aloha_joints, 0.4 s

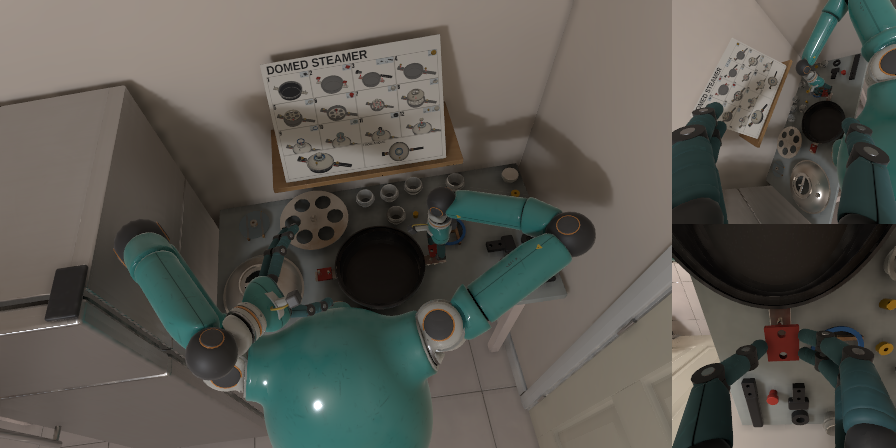R joints 118 95 -107 131 -80 72 -125, 350 -302 958, -1 0 -100, 100 0 -1, 33, tips 0 -27 146, 12 23 146, -12 23 146. L joints 160 49 -24 117 -68 110 -48, 103 10 1434, 70 -55 -45, -67 -29 -68, 126, tips 0 75 145, 12 -74 147, -12 -74 147. Torso joints 460. Base. Camera -279 -93 2178, 53 5 -85, -11 -99 -12
[2.801, 0.847, -0.414, 2.039, -1.182, 1.915, -0.836, 1.00, 0.000, 0.075, 0.145, 0.012, -0.074, 0.147, -0.012, -0.074, 0.147, 2.060, 1.655, -1.870, 2.290, -1.393, 1.262, -2.175, 0.26, 0.000, -0.027, 0.146, 0.012, 0.023, 0.146, -0.012, 0.023, 0.146, 0.460, 0.000, 0.000, 0.000]

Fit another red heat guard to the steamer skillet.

[2.801, 0.847, -0.414, 2.040, -1.182, 1.915, -0.836, 1.00, 0.000, 0.075, 0.145, 0.012, -0.074, 0.147, -0.012, -0.074, 0.147, 2.049, 1.655, -1.874, 2.305, -1.409, 1.250, -2.149, 0.15, 0.000, -0.020, 0.144, 0.012, 0.019, 0.145, -0.012, 0.019, 0.145, 0.460, 0.000, 0.000, 0.000]
